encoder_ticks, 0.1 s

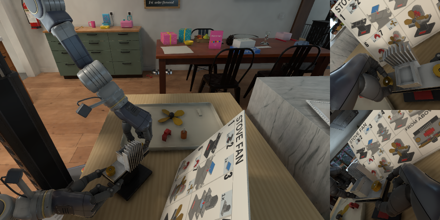R joints 55 15 -65 63 116 -39 -27, 539 -63 84, 15 97 -18, 99 -15 -1, 29, tips 14 18 124, 15 78 125, 6 45 63, -10 43 56, -22 41 51. L joints 1 31 -36 82 -8 -81 46, 557 54 114, -1 1 -100, -98 -18 1, 9, tips 16 -30 124, 15 -65 125, 6 -43 74, -10 -40 66, -21 -39 59. Torso joints 663. Base. Camera 801 -249 497, -37 74 -56, 90 45 -1
2670,2220,1306,2766,3368,1599,1737,29,14,18,124,15,78,125,6,45,63,-10,43,56,-22,41,51,2055,2403,1633,2977,1956,1122,2569,9,16,-30,124,15,-65,125,6,-43,74,-10,-40,66,-21,-39,59,663,0,0,2048

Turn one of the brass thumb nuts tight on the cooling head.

2669,2221,1306,2765,3369,1598,1736,14,17,52,114,19,43,115,7,45,63,-10,43,55,-21,41,51,2155,2388,1622,3003,2160,1226,2208,0,16,-47,119,17,-50,120,6,-43,71,-10,-40,63,-21,-39,56,663,0,0,2048
